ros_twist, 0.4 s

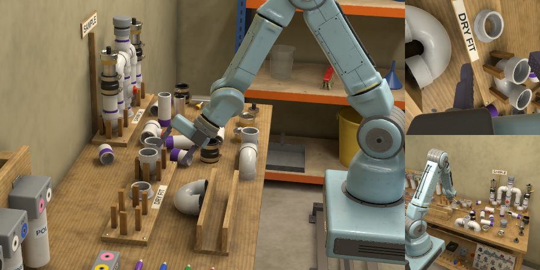R 558 75 118, 53 26 -81, 84 -8 53, 63. Base. Camera 320 1596 903, 11 -90 -42, -99 -14 3

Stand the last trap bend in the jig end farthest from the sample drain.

twist: {linear: {x: -0.021, y: 0.039, z: 0.003}, angular: {x: 0.22, y: 0.40, z: -0.56}}
gripper: {position: 0.063}
cmd_vel: {linear: {x: 0.000, y: 0.000}, angular: {z: 0.000}}
